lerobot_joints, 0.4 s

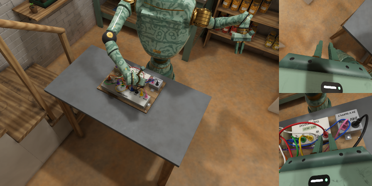R joints 84 8 -109 64 -87 104 26, 388 -28 76, -65 11 -75, 17 99 0, 20. L joints -45 9 103 138 131 -126 26, 59 533 240, 48 18 -86, 34 -94 0, 20. Torso joints 364. Base. Camera 1250 276 1195, -54 -20 -81, -35 94 0
{"right_j1.pos": 83.6, "right_j2.pos": 8.2, "right_j3.pos": -109.0, "right_j4.pos": 63.8, "right_j5.pos": -86.8, "right_j6.pos": 103.8, "right_j7.pos": 26.0, "right_grip.pos": 18, "left_j1.pos": -45.4, "left_j2.pos": 9.2, "left_j3.pos": 103.3, "left_j4.pos": 137.5, "left_j5.pos": 130.7, "left_j6.pos": -126.2, "left_j7.pos": 26.3, "left_grip.pos": 18, "t1.pos": 364.3, "forward.pos": 0.0, "left.pos": 0.0, "turn_left.pos": 0.0}

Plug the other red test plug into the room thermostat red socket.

{"right_j1.pos": 87.6, "right_j2.pos": 7.8, "right_j3.pos": -109.0, "right_j4.pos": 61.7, "right_j5.pos": -86.0, "right_j6.pos": 108.8, "right_j7.pos": 22.5, "right_grip.pos": 18, "left_j1.pos": -45.4, "left_j2.pos": 9.1, "left_j3.pos": 103.4, "left_j4.pos": 137.5, "left_j5.pos": 130.7, "left_j6.pos": -126.2, "left_j7.pos": 26.3, "left_grip.pos": 18, "t1.pos": 364.3, "forward.pos": 0.0, "left.pos": 0.1, "turn_left.pos": 0.0}
